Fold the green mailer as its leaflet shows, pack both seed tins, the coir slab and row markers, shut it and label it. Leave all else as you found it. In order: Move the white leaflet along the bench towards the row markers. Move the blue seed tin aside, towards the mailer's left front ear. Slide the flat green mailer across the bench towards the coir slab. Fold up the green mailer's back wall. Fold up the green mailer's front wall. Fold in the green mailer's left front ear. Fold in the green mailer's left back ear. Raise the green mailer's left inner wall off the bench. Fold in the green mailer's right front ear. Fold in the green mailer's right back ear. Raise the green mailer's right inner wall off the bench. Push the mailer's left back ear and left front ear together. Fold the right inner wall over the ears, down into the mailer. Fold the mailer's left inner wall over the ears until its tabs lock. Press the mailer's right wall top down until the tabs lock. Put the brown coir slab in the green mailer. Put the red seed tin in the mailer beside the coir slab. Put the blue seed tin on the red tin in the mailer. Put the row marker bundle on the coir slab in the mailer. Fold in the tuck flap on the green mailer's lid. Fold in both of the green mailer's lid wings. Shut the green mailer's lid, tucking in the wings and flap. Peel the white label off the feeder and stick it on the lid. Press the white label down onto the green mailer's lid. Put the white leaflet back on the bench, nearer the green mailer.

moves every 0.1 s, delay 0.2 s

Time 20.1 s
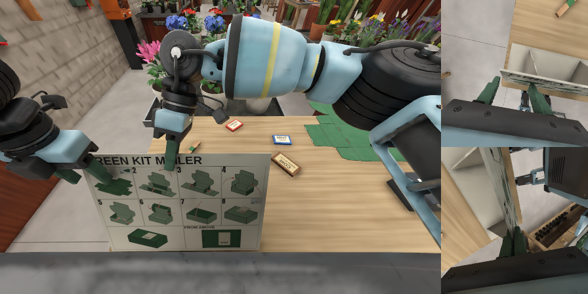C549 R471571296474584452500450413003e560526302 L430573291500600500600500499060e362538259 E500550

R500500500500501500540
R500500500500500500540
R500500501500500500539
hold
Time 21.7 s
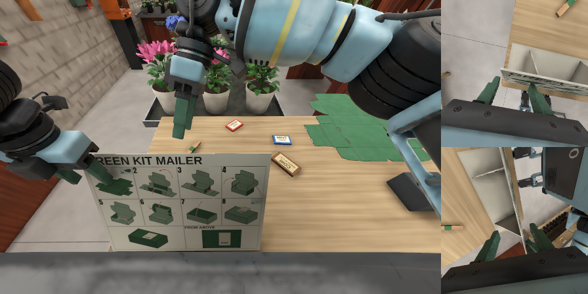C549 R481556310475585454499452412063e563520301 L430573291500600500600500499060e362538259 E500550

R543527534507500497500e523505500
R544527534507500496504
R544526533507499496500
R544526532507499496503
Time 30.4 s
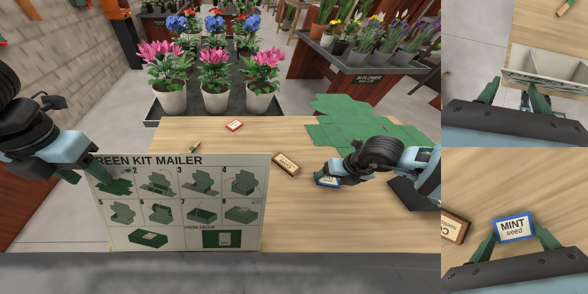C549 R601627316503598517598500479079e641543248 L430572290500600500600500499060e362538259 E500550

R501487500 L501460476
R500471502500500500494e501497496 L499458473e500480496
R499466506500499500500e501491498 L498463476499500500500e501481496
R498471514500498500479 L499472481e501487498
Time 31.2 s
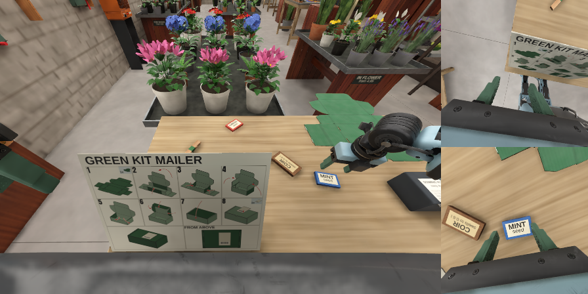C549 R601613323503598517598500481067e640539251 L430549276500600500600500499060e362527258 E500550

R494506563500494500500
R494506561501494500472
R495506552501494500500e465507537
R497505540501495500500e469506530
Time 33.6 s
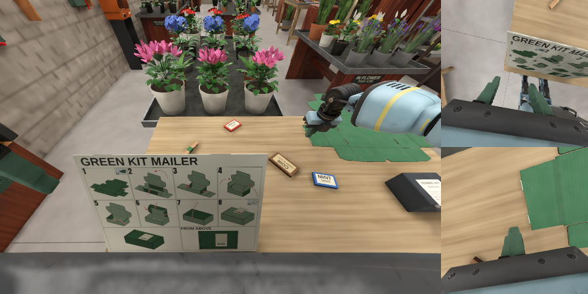C549 R598618366500598518600500497000e615543284 L430549276500600500600500499060e362527257 E500550

B505481500
B506479500
B506477501
B506475501
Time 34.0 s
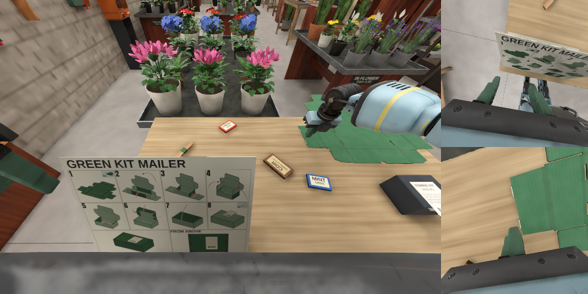C549 R598618366500598518600500497000e615543284 L430549276500600500600500499060e363527258 E500550

B507473500
B508471500
B508469501
B508468501
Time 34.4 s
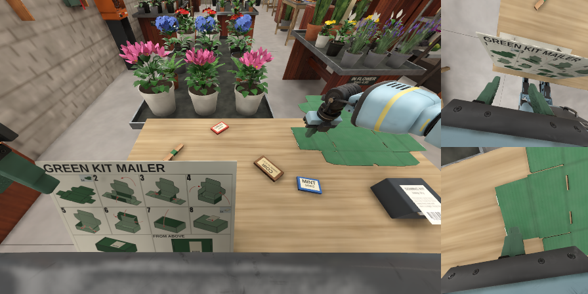C549 R598618366500598518600500497000e615543284 L430549276500600500600500499060e363527258 E500550

B509467501
B509466501
B510464501
B510463501
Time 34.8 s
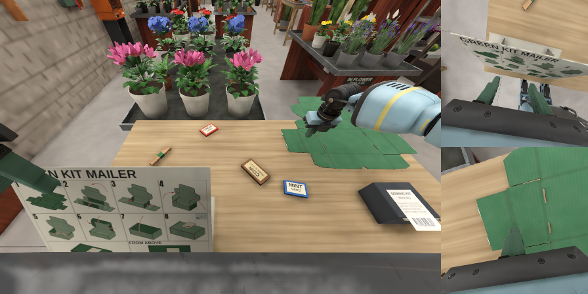C549 R598618366500598518600500497000e615543284 L430549276500600500600500499060e362527258 E500550

B510463501
B510462501
R500500500 B510461501
B510461500
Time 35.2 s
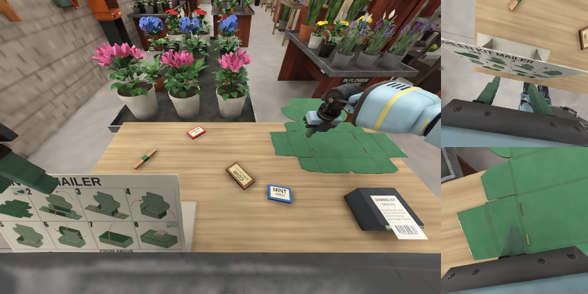C549 R598618366500598517600500497000e615543284 L430549276500600500600500499060e362527257 E500550

B510461500
B510460501
B511460501
B511461501
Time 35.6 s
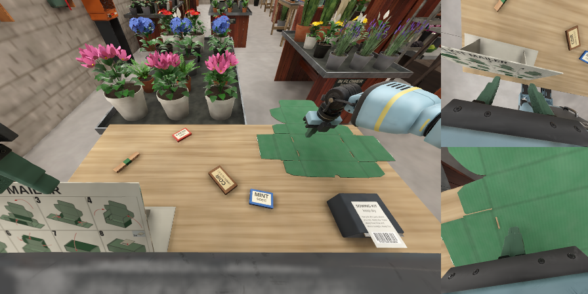C549 R598618366500598518600500497000e615544284 L430549276500600500600500499060e362527257 E500550

B510462501
B510462501
B510463501
B509463501
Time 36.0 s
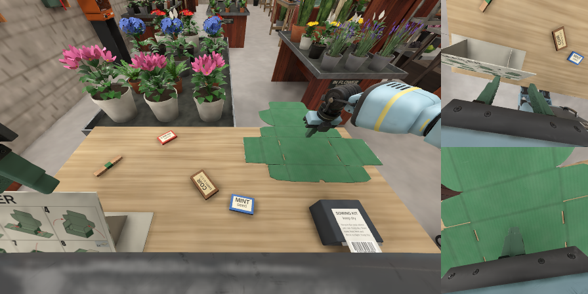C549 R598618366500598517600500497000e615543284 L430549276500600500600500499060e362527257 E500550

B509464501
B509466501
B509468501
B508469500
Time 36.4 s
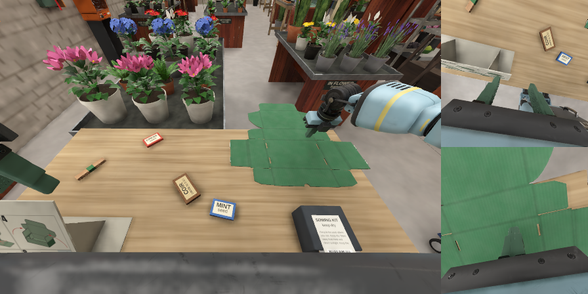C549 R598618366500598518600500497000e615544284 L430549276500600500600500499060e362527257 E500550

B508470500
B508471501
B507473501
B506475501
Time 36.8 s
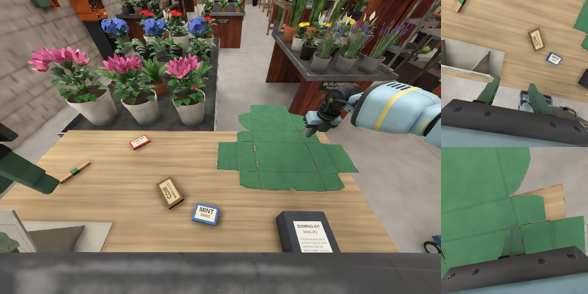C549 R598618366500598518600500497000e615544284 L430549276500600500600500499060e362527257 E500550

B506478500
B505480500
B505482500
B504484501
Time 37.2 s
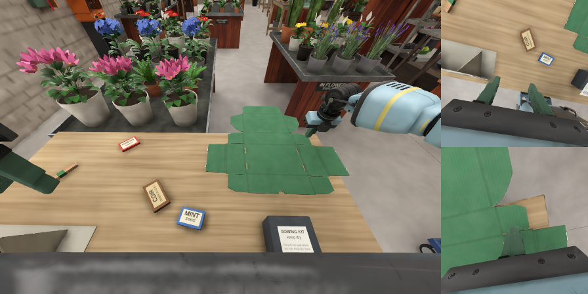C549 R598618366500598518600500497000e615544284 L430549276500600500600500499060e362527257 E500550

B504486501
B503488500
B502491500
B502493500
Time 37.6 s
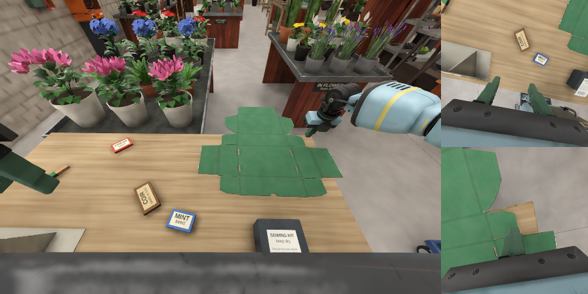C549 R598618366500598518600500497000e615544284 L430549276500600500600500499060e362527257 E500550

B501496500
hold
hold
hold
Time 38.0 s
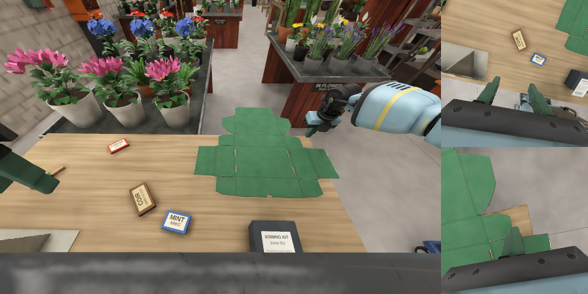C549 R598618366500598517600500497000e615544284 L430549276500600500600500499060e362527257 E500550

hold
hold
L510510514502500500496
L519521529503500500489
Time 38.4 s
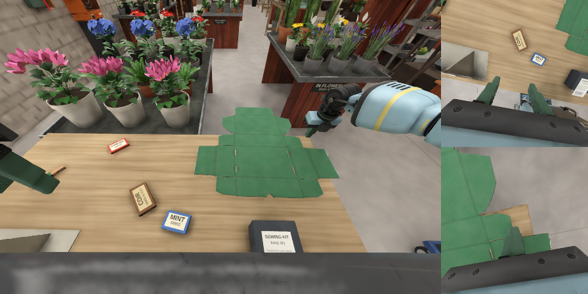C549 R598618366500598518600500497000e615544284 L430549276500600500600500499060e362527257 E500550

L526528539504501500500
L530532544505501500494
L531533545505500500500e522510533
L531533545506500499493
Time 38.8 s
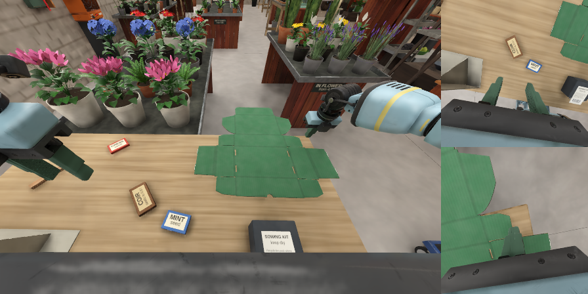C549 R598618366500598518600500497000e615543284 L437557286500600503600500498049e367529267 E500550

L531532545506501499500
L531533545506501500494
L531533546506500500500
L531533546506500499493
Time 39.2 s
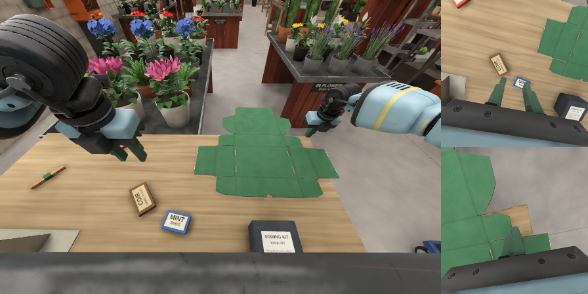C549 R598618366500598518600500497000e615544284 L451571306500599510600500498035e378535281 E500550

L531533546506501499500e529513521
L531533546506501500494
L531532546506500500500
L531533545506500499494
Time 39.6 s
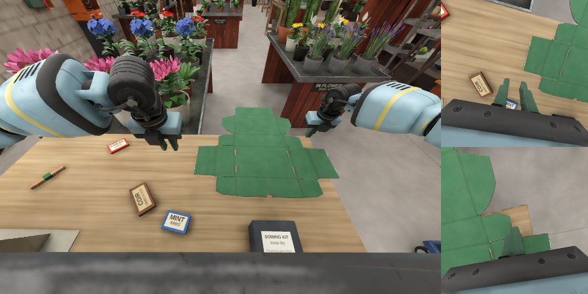C549 R598618366500598518600500497000e615544284 L465586326501598518600500498022e391542292 E500550

L531532546506501499500
L531533546506501500496
L531533546506500500500
L530531545506500500495
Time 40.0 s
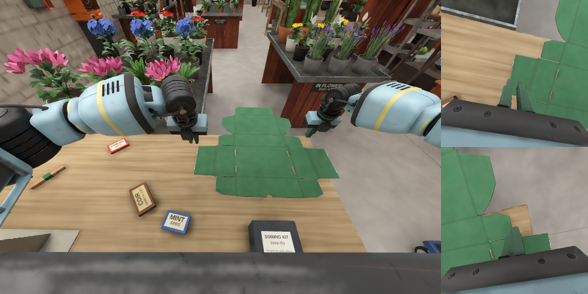C549 R598618366500598518600500497000e615544284 L478600345501597525600500497010e408549299 E500550

L525526538506501500500
L519519529505501500500
L511511516
hold
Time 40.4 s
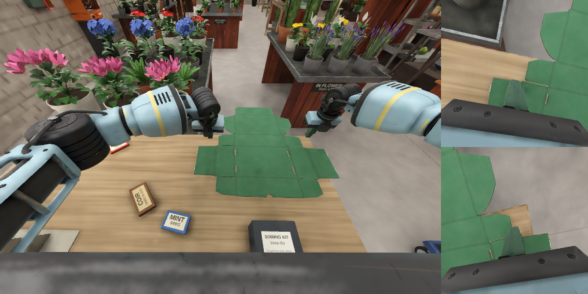C549 R598618366500598517600500497000e615544284 L491614364501595532600500497000e427555303 E500550

L500500501501500499500
hold
R500502499 L500502500
R503513495500501500500 L501513500
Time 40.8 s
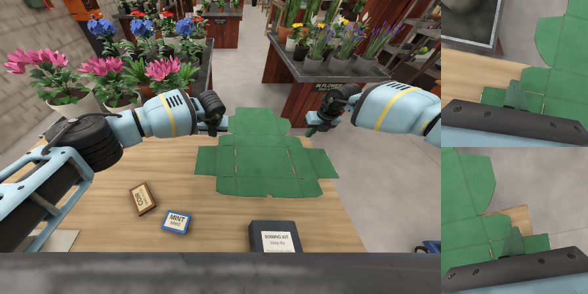C549 R598618366500598518600500497000e615544284 L494617368501594534600500497000e432557303 E500550

R506524492 L500524500501499499500
R505524493500501500500 L500523500
R503516496 L499516500
R501511498 L500511500
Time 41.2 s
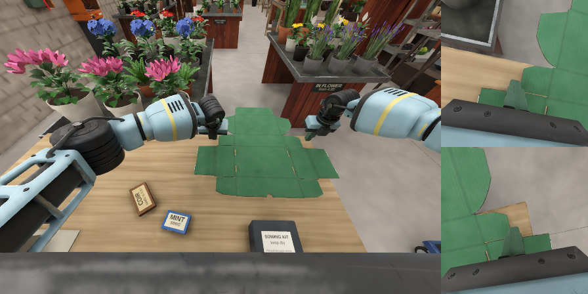C549 R599624364501598517600500496000e616546283 L494623368502594535600499497000e432560303 E500550

R500509499 L500509500
R500506500 L500505500
hold
hold
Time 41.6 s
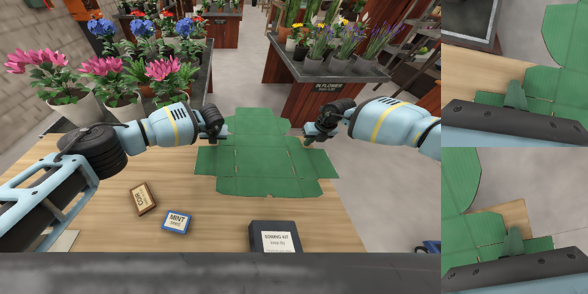C549 R600629363501598518600500496000e616549283 L494628368502594535600499498000e433562302 E500550

R498503498 L502503497
R496502496 L504503495
R493502494 L506502493
R491501493 L506501492
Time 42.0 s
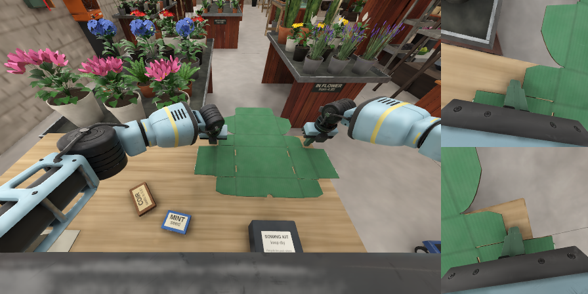C549 R600629363501598518600500496000e617548283 L494628368502593536600499498000e433562302 E500550

R485501490500501500500 L495501492499502499500
R479501487500503500500 L480501495499503499500
R473501484499504501500 L470501497499504500500
R471501483499504501500 L467501498499504501500
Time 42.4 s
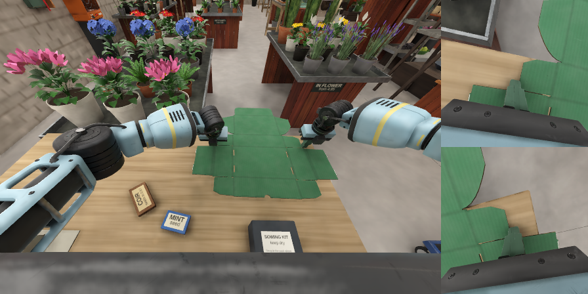C549 R595629359502598519600499494000e618547282 L493628365503594535600498496000e430562302 E500550

R470501483499504500500 L466501498500504501500
R471501484500504500500 L467501497500505501500
R471501484500504500500e496495504 L467502497500505501500
R471501484500503500500 L468502497499504501500
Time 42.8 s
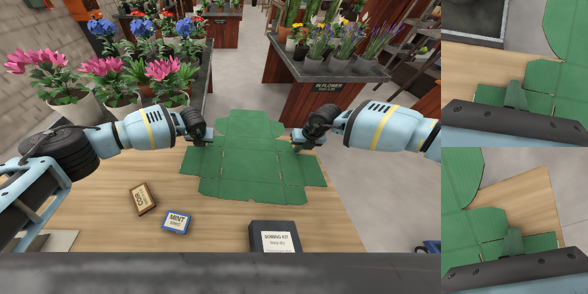C549 R583629352502598518599500488000e618546281 L479627364506594535599498489000e417562300 E500550

R471501483499503501500 L469502497499504501500
R472501484500504501500 L472502497500504501500
R474502486500504500500 L482502498
R477501487499503500500
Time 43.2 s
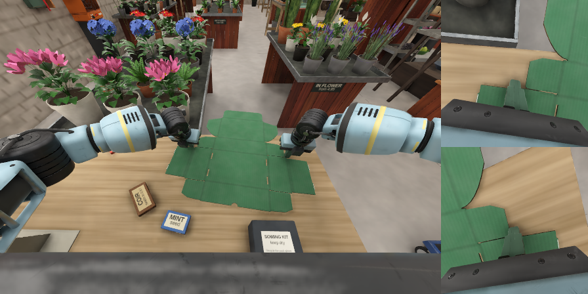C549 R570629345503598518598500483000e617545283 L466627363508594534598498482000e405561296 E500550

R486501492
hold
hold
hold
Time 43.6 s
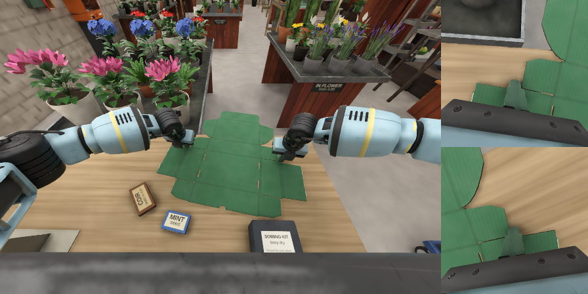C549 R563629341505598517598499479000e614545285 L463627363507594535598499481000e401560295 E500550

R501491504 L500494505
R505481506500503502500 L498485509499500499500
R507475506500516503500 L503475508498500498500
R506477504499530504500e500489500 L512475502497501497500
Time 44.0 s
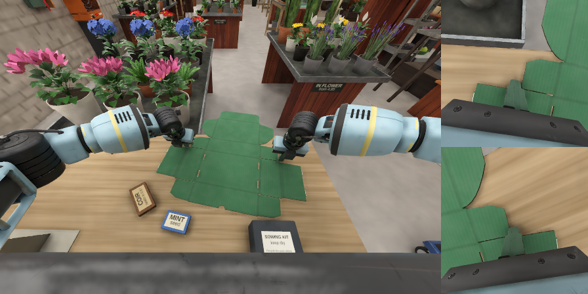C549 R564626341504598517598500478000e615544284 L462626364508594534598499481000e401560294 E500550

R504486503497542505500 L528483498494501493500
R502494502496550505500 L543492494490502489500
R501499501496553505500 L556497491486503485500
R501498501497553505500 L563495490485504484500
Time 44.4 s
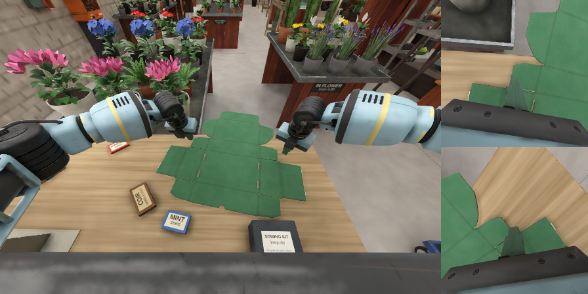C549 R566619343505599511574504433000e615540284 L471617364516595527597489480000e404556297 E500550

R501498501498553505500e497500502 L565495489485504483500
R501498501498553504500 L562494489485504483500
R500498502499553504500 L552495491487503486500
R500499502499553503500 L540497493490502490500
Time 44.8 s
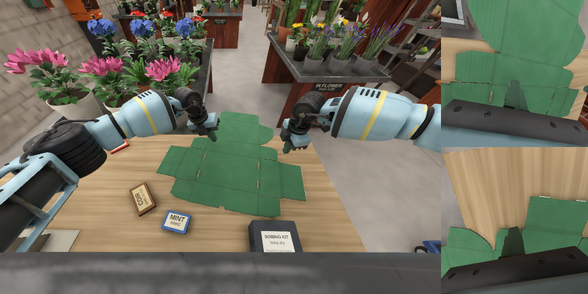C549 R566618344503600503502503400000e613542286 L498615359540591503590461481000e420560301 E500550

R501498503500553502500e500497500 L522497497495501494500
R501498503500554501500 L507499499
R500498503500553501500
R500498502500553500500
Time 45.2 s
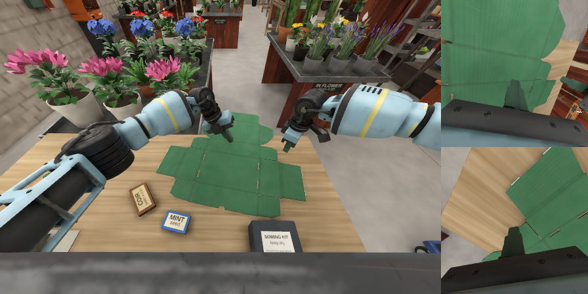C549 R567617345500600500428500430000e613542286 L512613356552585490584447484000e435563302 E500550

R502498502500553500500
R501498503500550500500e499498501
R501499502500531500500
hold
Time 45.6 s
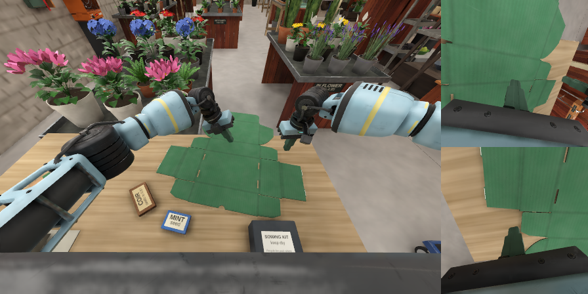C549 R567616346500600500400500503000e613542286 L512613356552585491584447484000e435563302 E500550

R500499500501501500500
hold
R500500500500500500500
R500503500 L500503501
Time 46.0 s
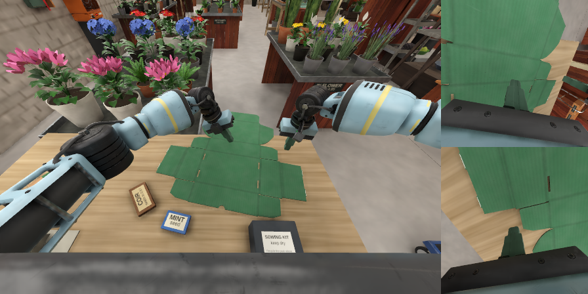C549 R567615346500600501402499522000e613541286 L512613356552585491584447484000e435563302 E500550

R499517501 L503515503499501500500
R499530501 L507526506
R500530501499500500500 L507527505499500501500
R500520501 L504520504499500501500
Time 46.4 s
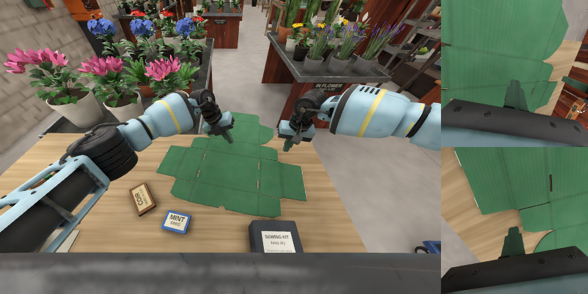C549 R567620346500600500402500521000e612542287 L513617357552585490583447484000e437563302 E500550

R499513500 L502515502
R500510499 L501512500
R500506500 L500507500
hold
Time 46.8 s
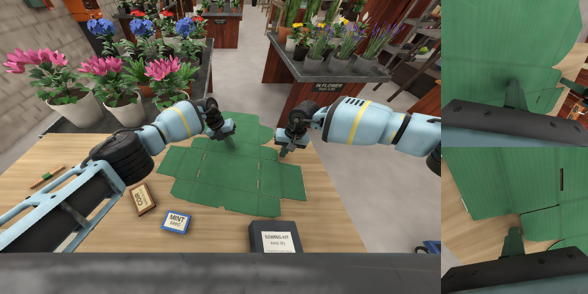C549 R567629346500600500402500522000e610547288 L515626358551585488584448484000e447566300 E500550

hold
R497502501
R494502502
R490501502
R490501502
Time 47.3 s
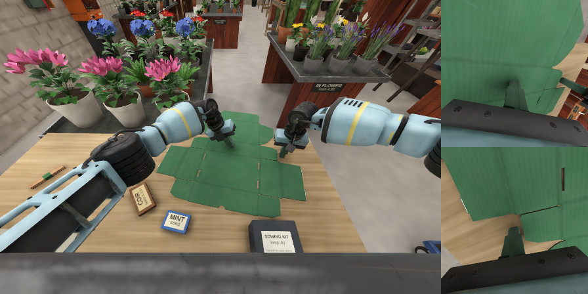C549 R566629347500600500402500522000e610548288 L515626359551585489584447484000e447566300 E500550

R494498501
R495495501500499501500
R495492502
R495490502
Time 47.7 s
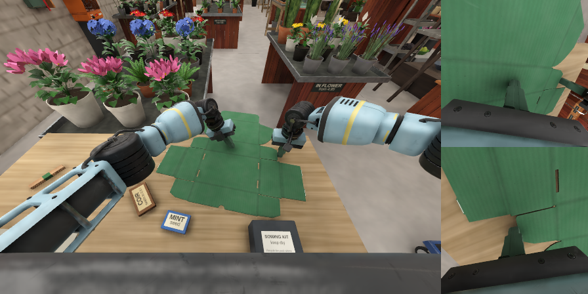C549 R564629347500600500402500522000e608548289 L515626359551585489584448484000e447566300 E500550

R494487502e498490502
R492484502
R489482502
R486481503
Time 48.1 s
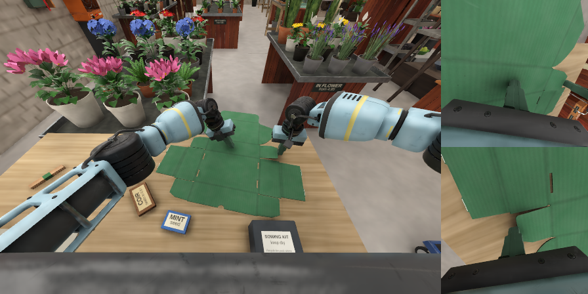C549 R563624347500600500402500521000e608546290 L515627359551585489584448484000e447566300 E500550

R481482504
R476484505
R472488505
R475494505
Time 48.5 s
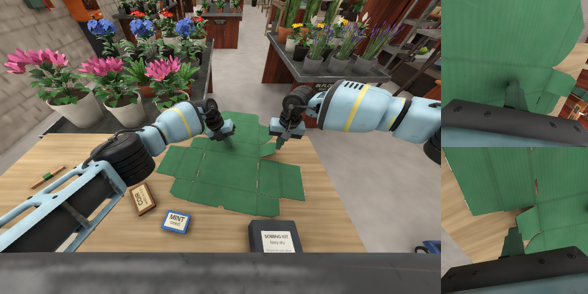C549 R558616349500600500402501521000e606542291 L514627359551585489584448484000e447566300 E500550

R496502500
R518507496499499503510
R523506496496497513500
R516500499493496524519
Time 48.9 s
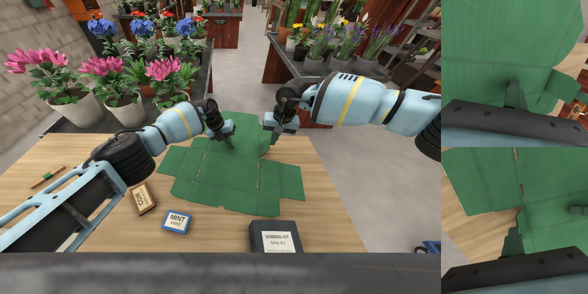C549 R554612349499600500402499521000e602540293 L515627359551585489584447484000e448566300 E500550

R509496501491495530500
R505493503490494533510
R503493503491494533500
R503495503492495532515
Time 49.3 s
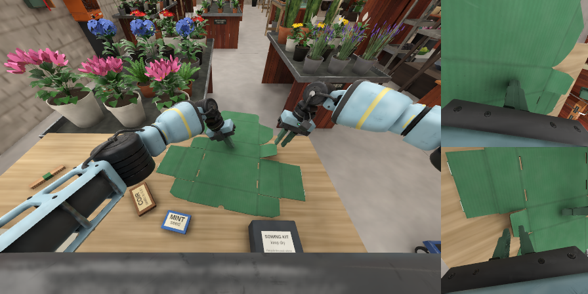C549 R560612349464593488407466517026e611546287 L515626359551585489584448484000e447566300 E500550

R502504502496496528500
R501513501500498522500
R501511500501499513500
R500504500
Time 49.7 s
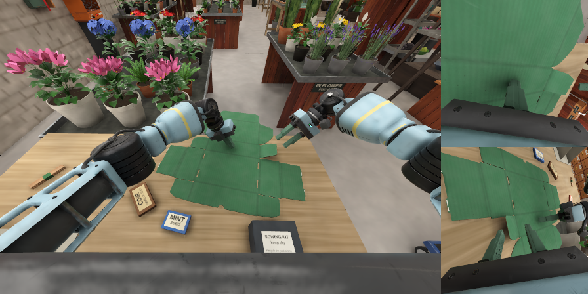C549 R561612350429567477430430515044e609558287 L515627359551585489584448484000e447566300 E500550

hold
hold
hold
hold
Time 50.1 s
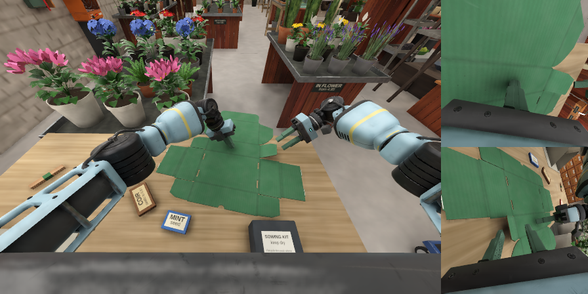C549 R561614350424561477435425514044e607562287 L515627359551585489584448484000e447566300 E500550

R500501501
hold
R500501501
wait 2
R492508503500501500493
R484516504500501499485
R482518504
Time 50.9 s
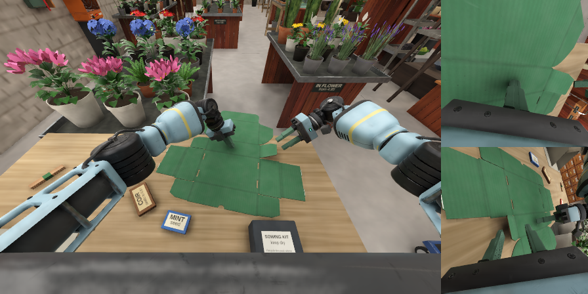C549 R561614350424562478435425514044e607562288 L515627359551585489584448484000e447566300 E500550

R485515504500501500491
R486514504
R488512503
R492507502
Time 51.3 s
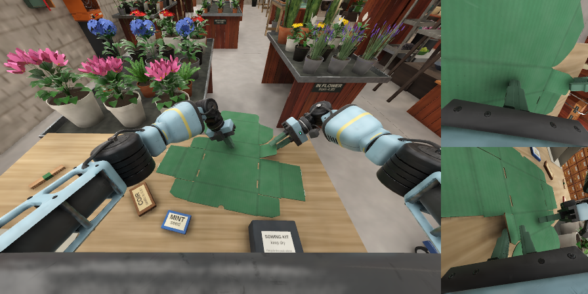C549 R554621351425562478435426515020e602565290 L515627359551585489584448484000e447566300 E500550

hold
hold
R501501501500500500480
hold
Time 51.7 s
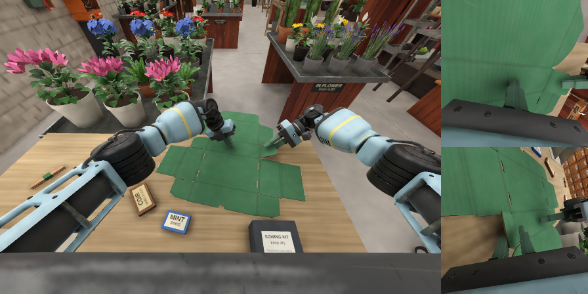C549 R550624352424562479435426515020e598567291 L515627359551585489584448484000e447566300 E500550

hold
R500500500
hold
hold
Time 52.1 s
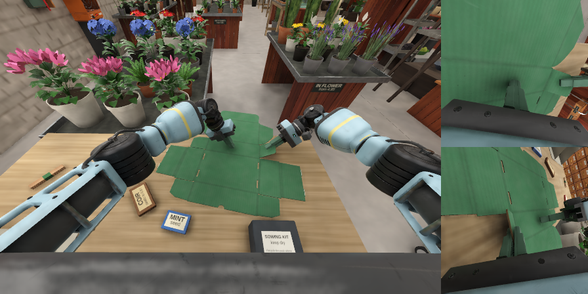C549 R551624352424562479435426515002e598567291 L515627359551585489584448484000e447566300 E500550

R500500500502500500500 L492496497
R500499499504500500500 L482487494
R501499499505500500500 L471479493
R500498499507500501500 L465475492500501502500
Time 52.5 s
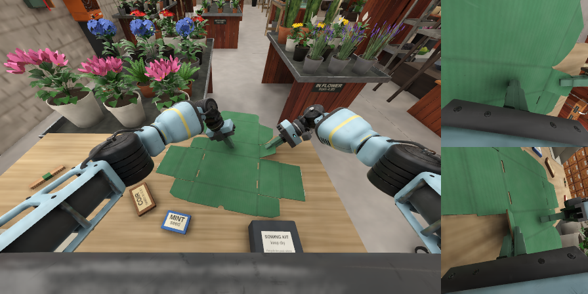C549 R550624352424562479435426514002e599567290 L513626358551585488584448484000e444567300 E500550

R500497497516499502500 L456480492501501506500
R501496495525498504500e538497474 L449487493502500510500
R502496493530496506500e536501471 L444491493502500512500
R502496493531494506500e529507471 L443492493502500513500
